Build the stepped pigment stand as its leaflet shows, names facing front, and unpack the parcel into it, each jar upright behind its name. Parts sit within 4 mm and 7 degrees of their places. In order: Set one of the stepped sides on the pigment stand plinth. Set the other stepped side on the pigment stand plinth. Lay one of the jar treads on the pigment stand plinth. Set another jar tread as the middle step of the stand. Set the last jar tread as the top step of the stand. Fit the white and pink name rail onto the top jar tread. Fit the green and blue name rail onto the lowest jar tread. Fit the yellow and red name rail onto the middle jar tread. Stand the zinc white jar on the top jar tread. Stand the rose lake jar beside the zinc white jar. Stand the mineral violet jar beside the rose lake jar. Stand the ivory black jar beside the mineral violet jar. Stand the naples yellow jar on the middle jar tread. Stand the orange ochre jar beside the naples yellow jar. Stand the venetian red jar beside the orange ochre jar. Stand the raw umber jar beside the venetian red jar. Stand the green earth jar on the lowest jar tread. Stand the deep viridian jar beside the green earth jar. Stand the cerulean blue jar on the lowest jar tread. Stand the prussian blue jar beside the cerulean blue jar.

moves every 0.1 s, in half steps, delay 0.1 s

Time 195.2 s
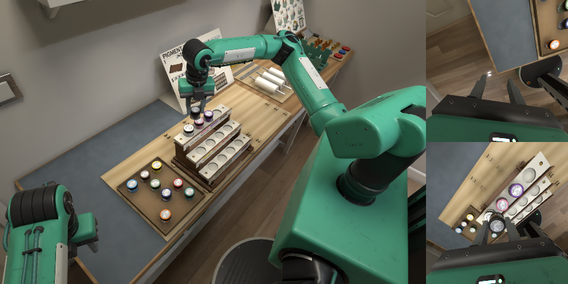C548 R498649416500600500597500523037e577608463 L434659298500600500594500533048e466617211

R569504580501490498500e583520525
R565520577501492498500e579524520
R556542565501494498500e569532517
R542560549500494500500
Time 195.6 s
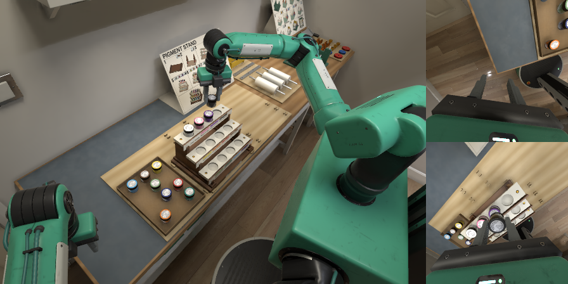C548 R514651436500600500595500531037e601615470 L435659298500600500594500533048e466617211

R524560526500496500500
R509548508
R502528501
R501512498 L501498498
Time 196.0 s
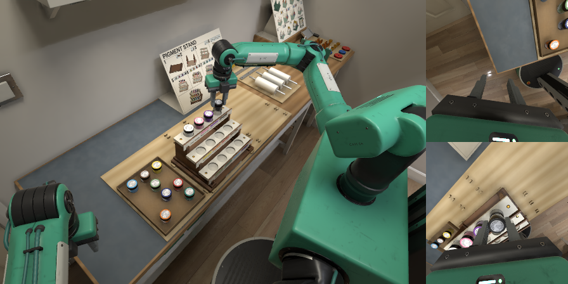C548 R518663441501600499594499533037e605620472 L435659298500600500594500533048e466617211

R503504499
hold
R501498498
hold
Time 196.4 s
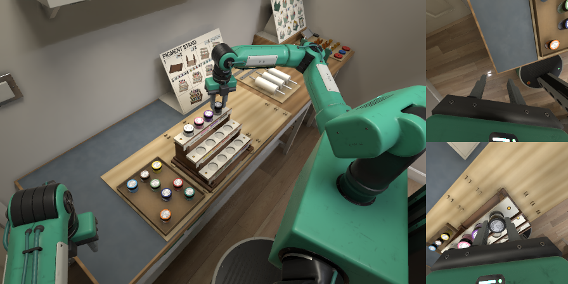C548 R518665442501600499594499533037e606620472 L435659298500600500594500533048e466617211

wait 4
R501498498
hold
hold
hold
R501508498
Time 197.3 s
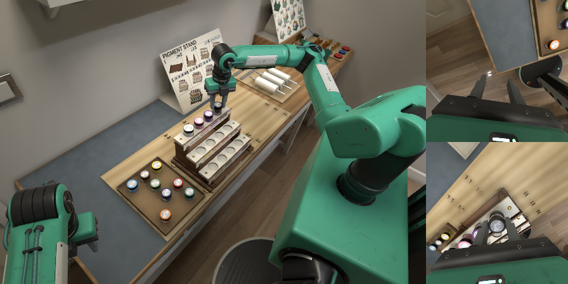C548 R518665441501600499594499533037e605620472 L434659298500600500594500533048e466617211

R501516498
R503514499
R503508499500500500511
R501504498
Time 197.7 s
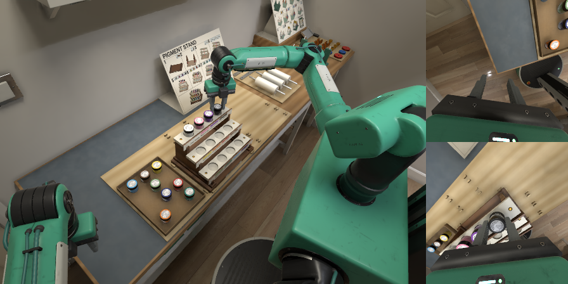C548 R518668441501600499594499533037e605622472 L434659298500600500594500533048e466617211

hold
hold
R503498499
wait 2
R503482499
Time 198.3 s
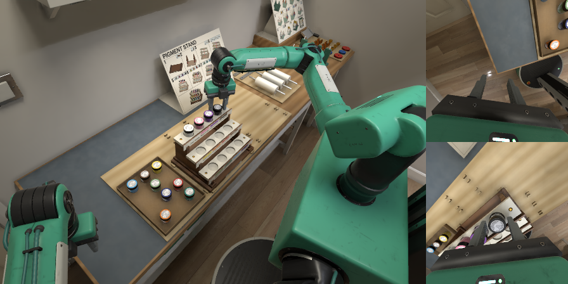C548 R518668441501600499594499533048e605622472 L435659298500600500594500533048e466617211

R499464497
R488444488e480470495
R475434475500502500504e459466491
R452444456500506500500e433468487
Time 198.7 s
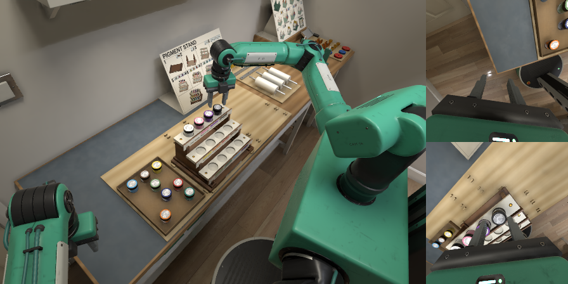C548 R515657439501600499595500532051e601616471 L435659298500600500594501533048e466617211

R433464440500508500500e411470481
R424482432500508500500e405472475
R421494430500508500500
R422504431500508500500
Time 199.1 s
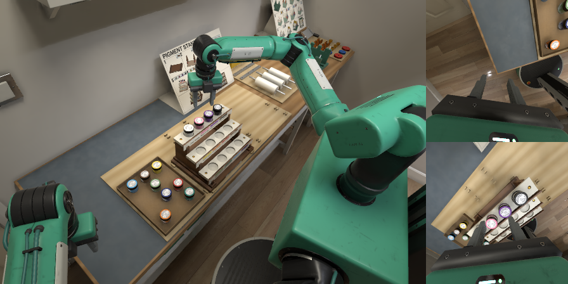C548 R498652425501600499596499526052e581610465 L434659298500600500594500533048e466617211

R424512432499506502500
R424518432501506503500
R424526432502508501500
R426532433499508502500e415502451
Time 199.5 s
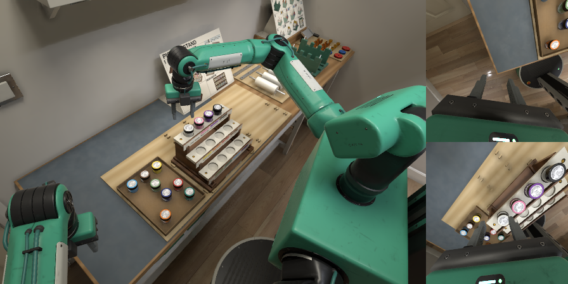C548 R481657409502600500598498521052e561610456 L434659298500600500594501533048e466617211

R428540437499506502500e423508450
R432548442499506502500
R439558446499506502500
R451572458501506503500
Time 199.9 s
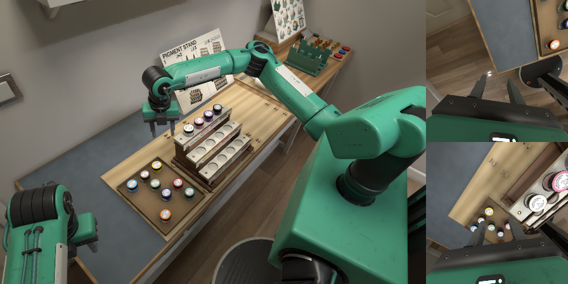C548 R465668396502600499599499516052e545613445 L434659298500600500594500533048e466617211

R467584470
R485594486
R498594499
R503576502
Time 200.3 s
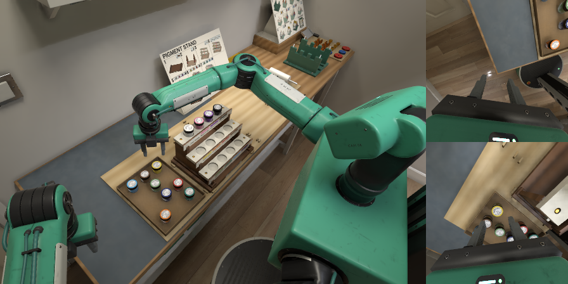C548 R461688391501600500599499515052e539624442 L434659298500600500594500533048e466617211

R503554502
R503530502
R504512500
R503502502
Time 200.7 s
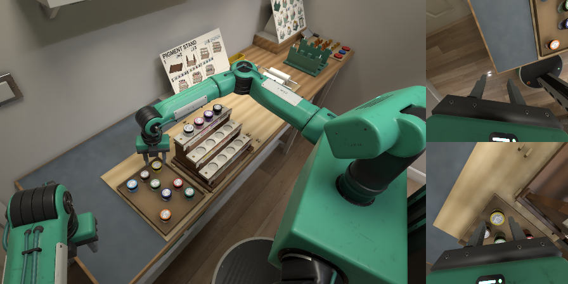C548 R461696391501600500599499515052e538628442 L434659298500600500594500533048e466617211

R502502501
R502500501
hold
hold
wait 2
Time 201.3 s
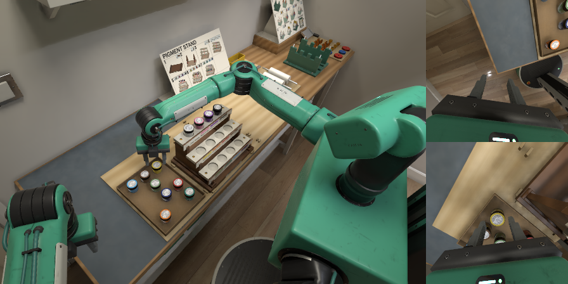C548 R461696391501600500599499515052e538628442 L434659298500600500594500533048e466617211

R503498502
hold
R503498502
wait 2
R503508499
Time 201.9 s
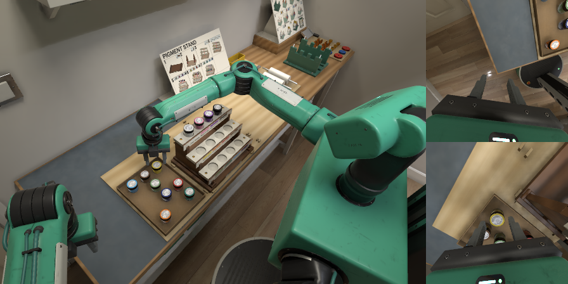C548 R461696392501600500599499515052e539628442 L434659298500600500594500533048e466617211

R504518500
R503526502
R502528501
R503520499
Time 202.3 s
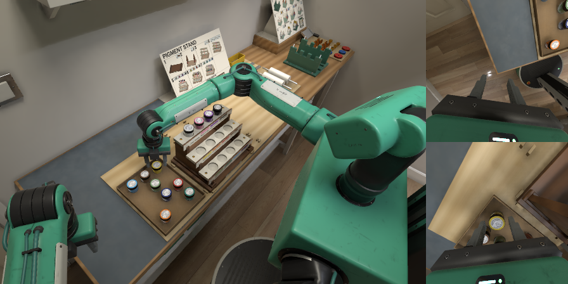C548 R461702392501600500599499515052e538631442 L434659298500600500594500533048e466617211

R502508501
R502500501
hold
R503498499500502500460
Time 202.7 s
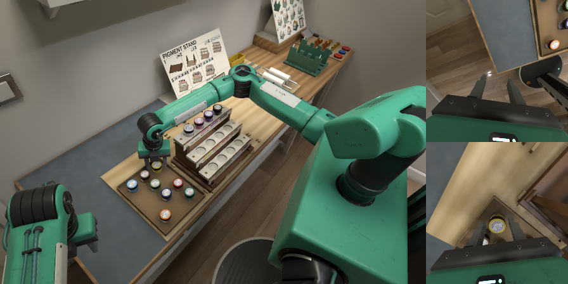C548 R461703392501600500599499515052e538632442 L434659298500600500594500533048e466617211

R503498499500502500460
R503498502500500500460
hold
hold
